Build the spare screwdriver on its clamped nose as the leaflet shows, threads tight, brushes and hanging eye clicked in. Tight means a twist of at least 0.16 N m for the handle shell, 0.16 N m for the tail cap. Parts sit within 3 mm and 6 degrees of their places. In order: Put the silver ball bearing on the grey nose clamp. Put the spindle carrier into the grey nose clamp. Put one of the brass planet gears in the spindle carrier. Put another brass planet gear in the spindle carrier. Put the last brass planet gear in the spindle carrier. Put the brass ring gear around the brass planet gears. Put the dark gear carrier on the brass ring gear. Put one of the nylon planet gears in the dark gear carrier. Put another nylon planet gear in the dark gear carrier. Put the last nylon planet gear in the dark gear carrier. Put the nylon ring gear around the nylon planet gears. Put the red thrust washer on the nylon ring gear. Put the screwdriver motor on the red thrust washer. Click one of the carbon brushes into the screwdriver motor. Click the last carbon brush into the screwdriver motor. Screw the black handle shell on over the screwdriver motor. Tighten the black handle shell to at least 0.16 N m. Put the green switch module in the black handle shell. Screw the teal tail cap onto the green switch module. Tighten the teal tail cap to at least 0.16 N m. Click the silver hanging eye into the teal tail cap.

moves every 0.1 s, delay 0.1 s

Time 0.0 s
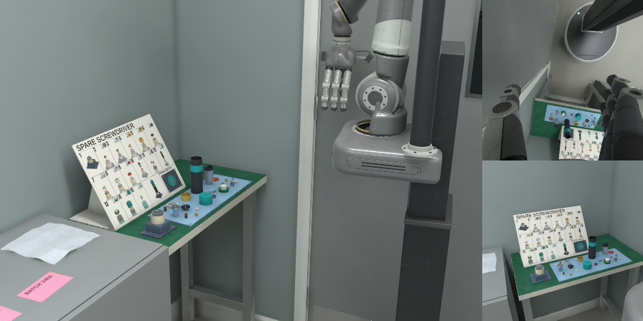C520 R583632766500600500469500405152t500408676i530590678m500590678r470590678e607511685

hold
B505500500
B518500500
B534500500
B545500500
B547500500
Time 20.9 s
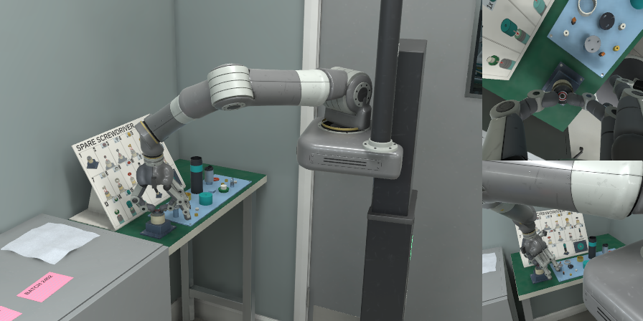C520 R436709710500599516600499508011t500482657i530594676m500516659r470594676e494593636

R501509499
R501505499
R501501500
R501499500
R500499500
hold
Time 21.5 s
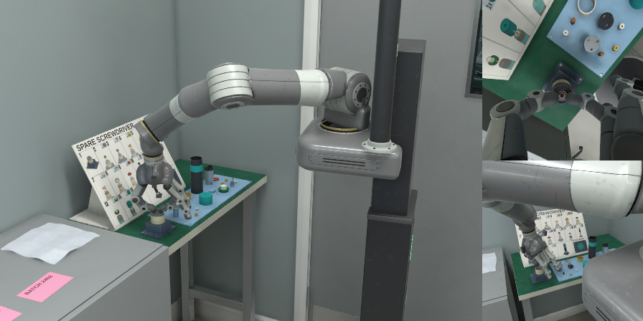C520 R436708710501599515600498507010t500481658i530594676m500515660r470594676e494592636

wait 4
Rt500510495m500485492
Rt500499500m500499500
Rt500498500m500501500
Rt500497500m500503500
Rt500495500m500504500
Ri500509496m500505500r500509496
Rt500498500i500517491r500516492
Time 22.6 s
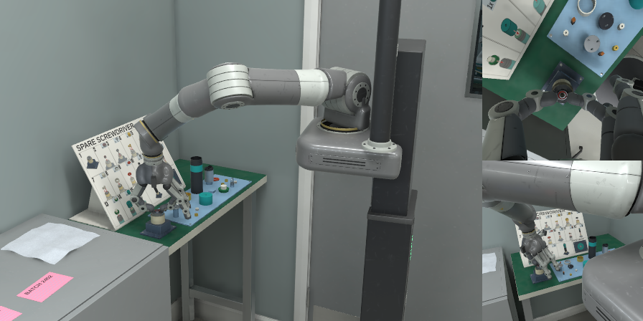C520 R436708710501599515600498507017t500478658i530594676m500518661r470594676e494592636

Ri500517491r500521488
Ri500516489r500519488
Ri500514489r500514490
Rt500501500i500511491r500508493
Ri500507494r500504496
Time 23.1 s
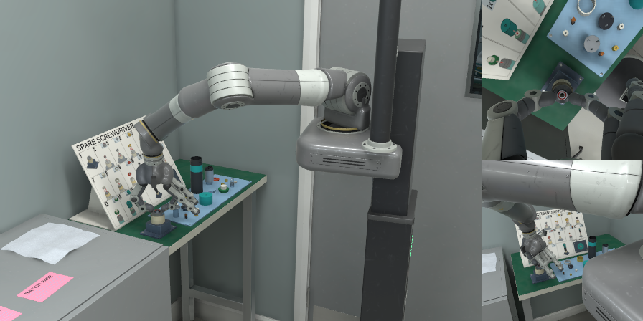C520 R436708710501599515600498507021t500477658i530617663m500521661r470620661e494592636

Ri500504497r500503497
hold
hold
R501493501
R502486503499500500500t500496500m500504500r500505496
R507485515497500500500t500493500m500506500e497486510
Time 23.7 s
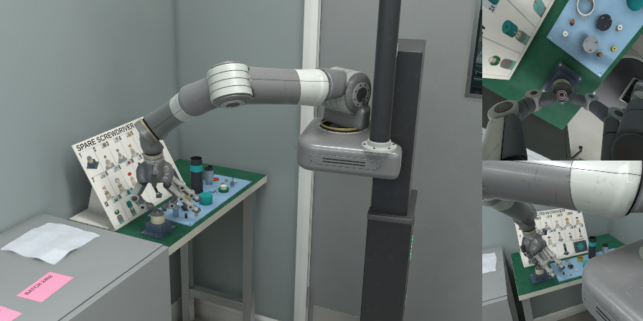C520 R437706710501599515600498507020t500477658i530625657m500521661r470622660e494591636

R513488529495501500500t500494500r500502498e490485523
R518494540493502500500e485483535
R520500545492502501500e482486544
R519508540493502501500m500501499
R515514532494502501500
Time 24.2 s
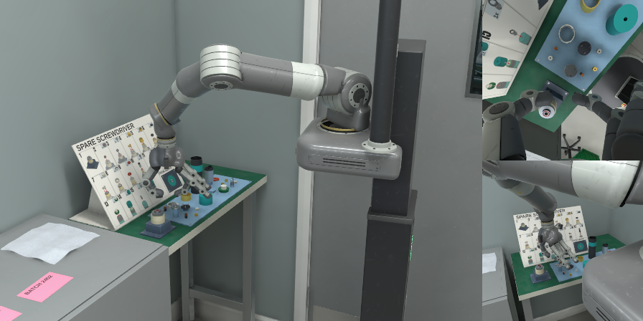C520 R445703728500600504600500505032t500471658i530625657m500526661r470625657e489583650

R508516517
R503514506
R500509500
R500505500
hold
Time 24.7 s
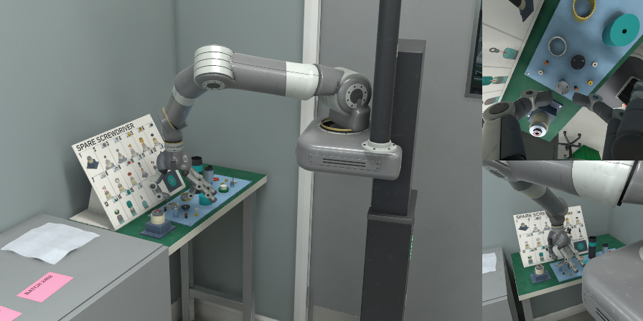C520 R448710735500600500600500504033t500471658i530625657m500527660r470625657e484585661

hold
hold
hold
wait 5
R500507500
R500514501
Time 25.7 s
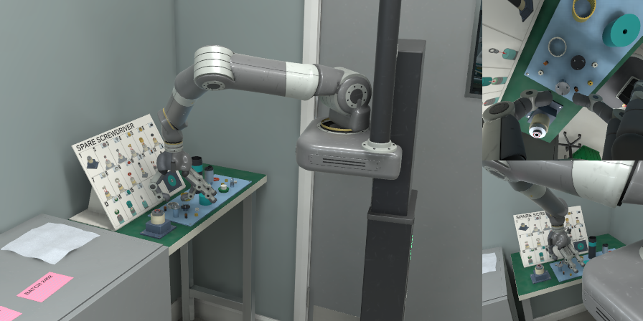C520 R448710735500600500600500504033t500471658i530625657m500527660r470625657e484586661

R500515501
R501513500
R501507499
hold
hold
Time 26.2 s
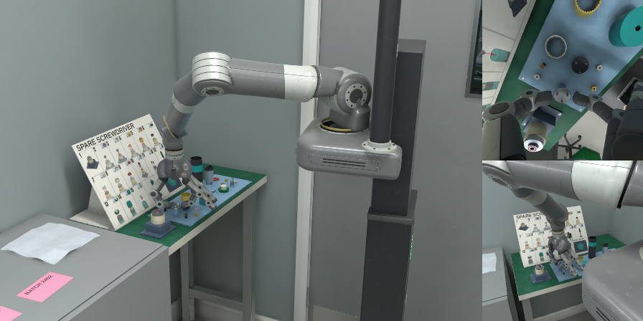C520 R448717735500600500600500504033t500471658i530625657m500527660r470625657e483590662

Rt500505500m500496500
Rt500506500m500495500
hold
Rm500495500
Rt500498500m500500501
Rt500499499i500499501m500497499r500498501
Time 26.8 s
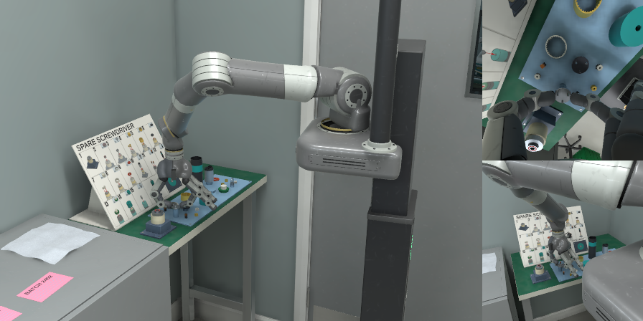C520 R448717735500600500600500504024t500475658i530625657m500523660r470625657e483590662

Rt500502498i500495504m500495497r500493506
Ri500493506m500494498r500493506
Rt500504498i500493506m500495498r500492506
Ri500492506m500494498r500492506
Rt500505498i500492506m500493497r500492506
Ri500492506r500492505
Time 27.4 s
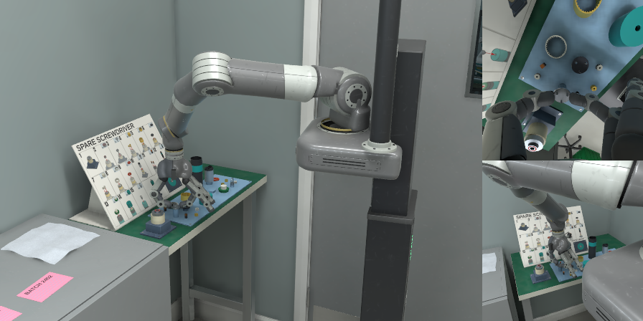C520 R448717735500600500600500504024t500474658i530618663m500521660r470616664e483590662

Ri500492505r500492505
Rr500492505
R500499500i500497502r500492505
R500498500i500495503r500493504
R500495500
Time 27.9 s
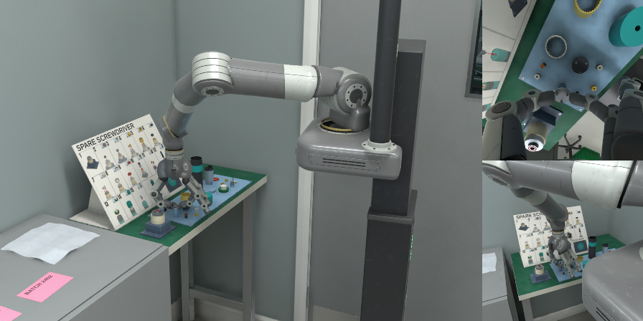C520 R448716735500600500600500504023t500475658i530606671m500521660r470603673e483590662

R500492500i500498501
R500487500i500499500r500498501
R500483500i500499500
R500480500i500497501
R499478498i500496502r500499500
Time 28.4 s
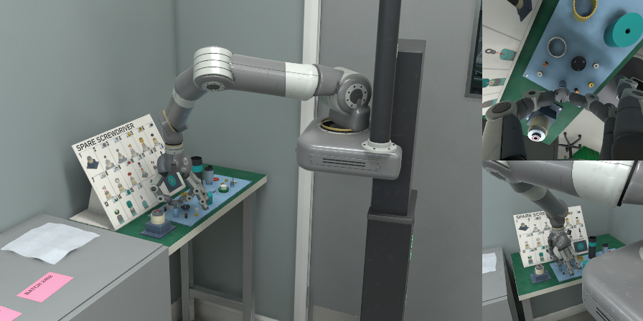C520 R448712735499600500600501504023t500475658i530602673m500521660r470598675e484586661

R493477487i500496502e507489487
R487476473e510490479
R482477461i500497501r500498501e513491473
R480479457500499499500
R481488460
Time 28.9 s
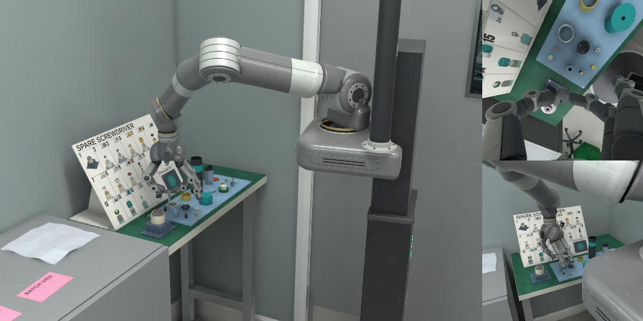C520 R444699727499600500600501504023t500475658i530597675m500521660r470596676e489579652

R484499467
R491508481
R496511493
R499508500
R500504501
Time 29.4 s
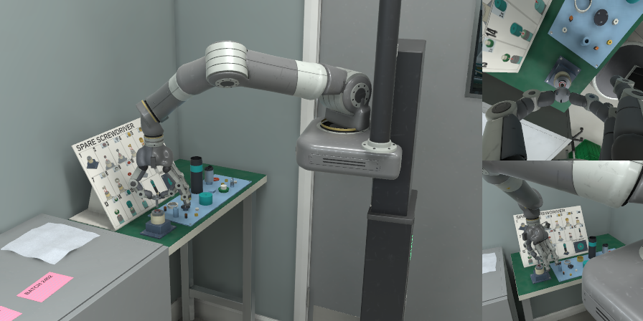C520 R436698710501600501600499505023t500475658i530595676m500521660r470595677e492580644

hold
hold
hold
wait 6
R501501500501497502500
R502501500502495503500
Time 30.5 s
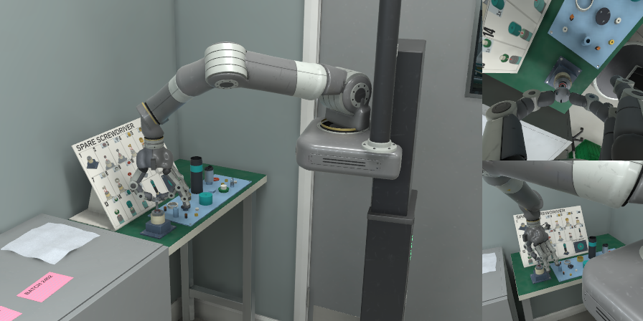C520 R436699710500600500600500505023t500475658i530595676m500521660r470595677e492581645

R502501499
R500502499
R500503500
R500503500
R500504500
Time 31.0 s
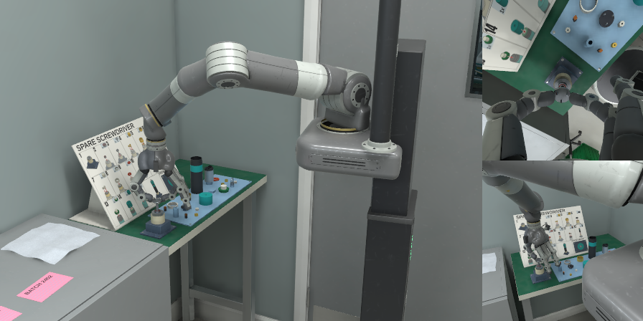C520 R436700710498600502600502509023t500475658i530595676m500521660r470595677e493580643

R500504500
hold
R500500500
R500500500
hold
R500501500
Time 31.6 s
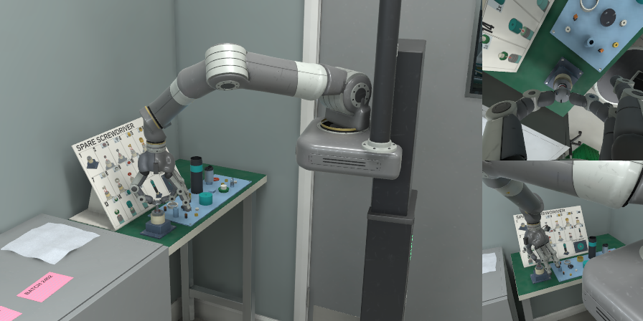C520 R436702710498600502600502509023t500475658i530595676m500521660r470595677e492581643

R500503500
R500507500
R500509500
R500510500
R500508501
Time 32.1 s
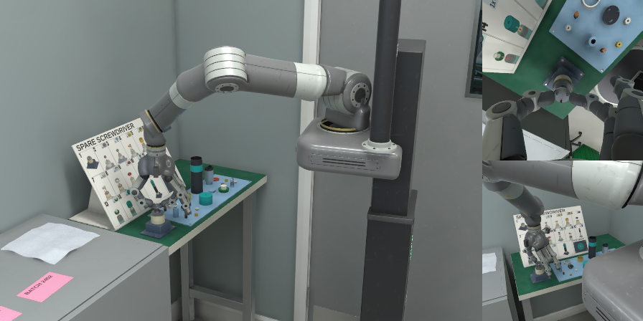C520 R436705710498600502600502509023t500475658i530595676m500521660r470595677e492583644

R500506501
R500504500
hold
hold
R500500500
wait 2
Rt500502499m500497499
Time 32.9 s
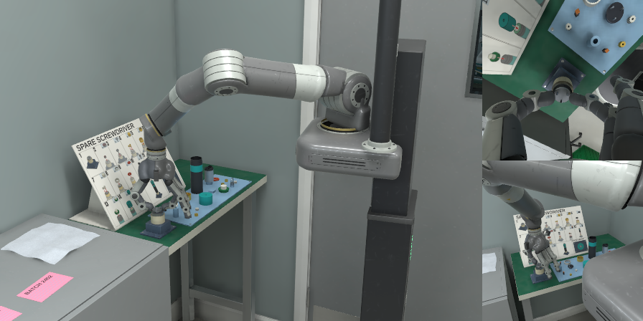C520 R436707710498600502600502509023t500475658i530595676m500521660r470595677e491585644

Rt500500501m500499500
Rt500498500m500502500
Rt500497500m500503500
Rt500495500m500505500
Rt500497500i500513493r500514493
Ri500517491m500503500r500519490
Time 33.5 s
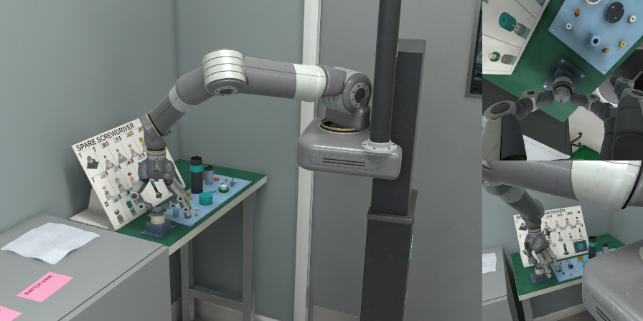C520 R436707710498600502600502509029t500472658i530595676m500524660r470595677e491585644

Ri500517490r500517490
Ri500516489r500512492
Ri500513490r500509493
Rr500507494
Ri500505496r500505496
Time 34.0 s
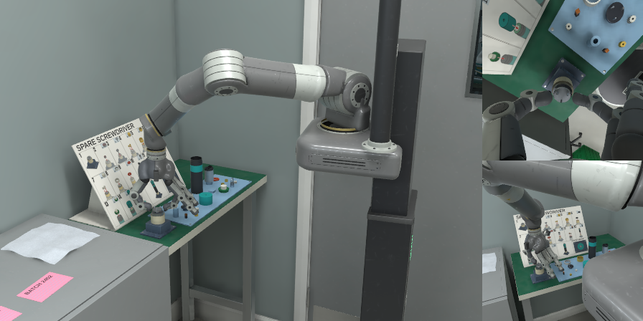C520 R436707710498600502600502509033t500470658i530620661m500527660r470617664e491585644

Rr500505496
R501495500r500505496
R501485501500499500500r500505496e504492497
R504475508500498500500t500509500i500501499m500492500
R510468520500495500500t500502499i500501499m500498499
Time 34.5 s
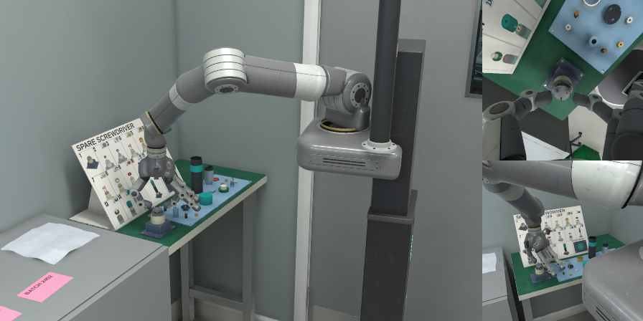C520 R436705710497600502600502510033t500470658i530623658m500527660r470623659e492583644

R517470534499492499500t500503498i500498501m500495498r500498502
R524480547499490498500t500503500i500502498m500495500r500500499
R527489553500488498500t500503500m500496501
R527491554500487499500t500503500m500497501e492486538
R528490554500488499500t500504500m500498500
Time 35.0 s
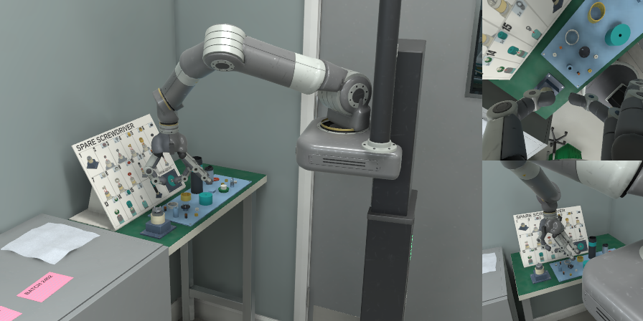C520 R447692730499600501597501526020t500476658i530621660m500520660r470621660e490570657

R528490554500488498500t500504500i500503497m500498500
R528490554500488498500t500500499
R528490554501488498500t500501498i500500499m500495498r500503497
R528490554501488499500t500500499i500503497m500499500r500505495
R528490554501487499500t500502500i500502498m500497499r500504496e501495542
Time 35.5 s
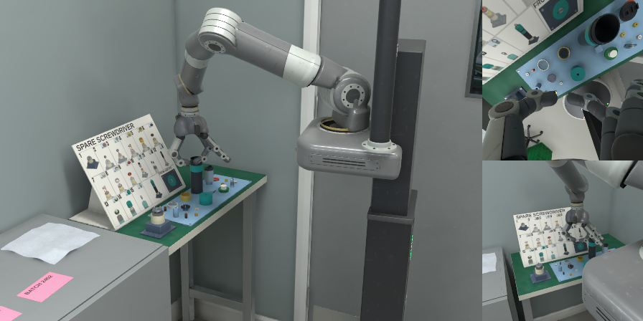C520 R462686760501600501588499548014t500479657i530621661m500516659r470619662e488564680

R527491553501488499500t500500501i500505495m500501501r500506494
R527493553501488498500t500501501i500503497m500502501
R527499551501488499500t500501501i500503497
R525508548501489499500i500503497
R521519540501491499500i500503497
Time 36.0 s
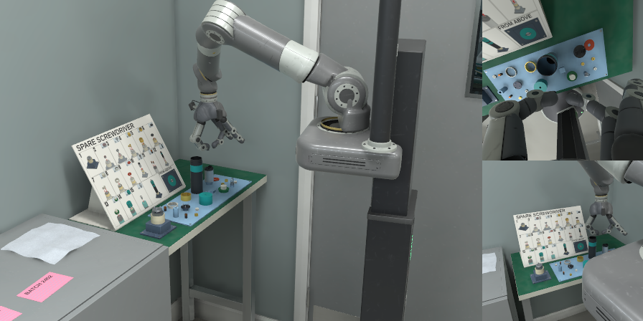C520 R477683789503600503574496568013t500480658i530618663m500516660r470619662e490562705

R516530531501493500500i500503497
R511538520501496500500i500504496
R506541511501498500500e494529517
R502541505501499500500i500506495
R500540501
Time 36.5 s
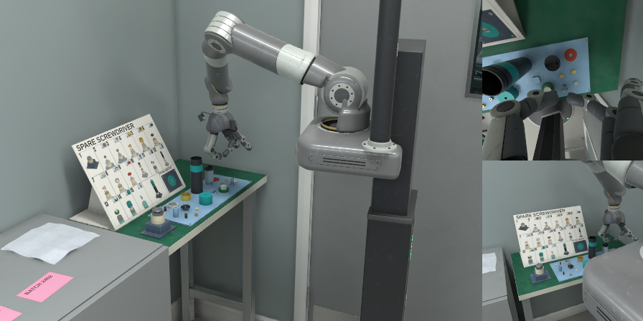C520 R485697805503600503565495576013t500481658i530615665m500517660r470619662e490574722

R500534500
R500526499i500505496
R500516499i500505496
R500509499i500505496
R500503500i500504496
